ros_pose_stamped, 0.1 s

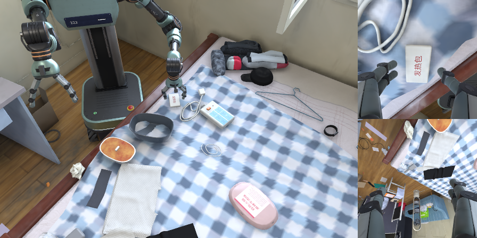R 737 -101 509, 50 0 -87, 0 100 0, 126, tips 0 -75 146, 12 74 147, -12 74 147. L 363 387 39, 0 0 -100, -7 -100 0, 83, tips 0 51 146, 12 -49 147, -12 -49 146. Camera 1536 213 1309, -62 10 -78, 18 98 -1
right_pose: {position: {x: 0.7365, y: -0.1012, z: 0.5094}, orientation: {x: 0.001, y: 0.966, z: 0.000, w: 0.257}}
right_gripper: {position: 0.1261}
right_thumb: {thumb_x: 0.0000, thumb_y: -0.0749, thumb_z: 0.1456}
right_index: {index_x: 0.0115, index_y: 0.0736, index_z: 0.1467}
right_middle: {middle_x: -0.0115, middle_y: 0.0736, middle_z: 0.1467}
left_pose: {position: {x: 0.3628, y: 0.3866, z: 0.0390}, orientation: {x: 0.999, y: -0.036, z: 0.001, w: 0.001}}
left_gripper: {position: 0.0829}
left_thumb: {thumb_x: 0.0000, thumb_y: 0.0507, thumb_z: 0.1457}
left_index: {index_x: 0.0115, index_y: -0.0493, index_z: 0.1469}
left_middle: {middle_x: -0.0115, middle_y: -0.0493, middle_z: 0.1464}

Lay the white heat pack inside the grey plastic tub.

left_pose: {position: {x: 0.3635, y: 0.3870, z: 0.0198}, orientation: {x: 0.999, y: -0.036, z: 0.002, w: 0.000}}
left_gripper: {position: 0.0835}
left_thumb: {thumb_x: 0.0000, thumb_y: 0.0510, thumb_z: 0.1456}
left_index: {index_x: 0.0115, index_y: -0.0497, index_z: 0.1469}
left_middle: {middle_x: -0.0115, middle_y: -0.0496, middle_z: 0.1464}
